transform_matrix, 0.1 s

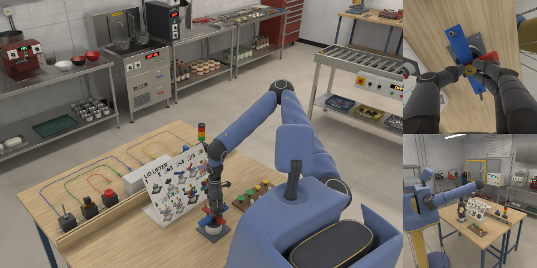R 531 -36 134, -2 2 -100, -97 23 2, 16, tips 0 -22 175, 15 15 177, -15 18 177. Base. Camera -508 672 1372, 72 -44 -53, -53 -85 -1
matrix: -0.233 -0.972 -0.018 0.531 -0.972 0.233 0.015 -0.036 -0.011 0.021 -1.000 0.134; gripper: 0.016; thumb: 0.000 -0.022 0.175; index: 0.015 0.015 0.177; middle: -0.015 0.018 0.177
base: 0.000 0.000 0.000

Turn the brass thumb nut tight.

matrix: -0.595 -0.804 -0.005 0.532 -0.804 0.594 0.027 -0.035 -0.019 0.020 -1.000 0.135; gripper: 0.001; thumb: 0.000 0.000 0.166; index: 0.015 -0.002 0.170; middle: -0.015 -0.001 0.169
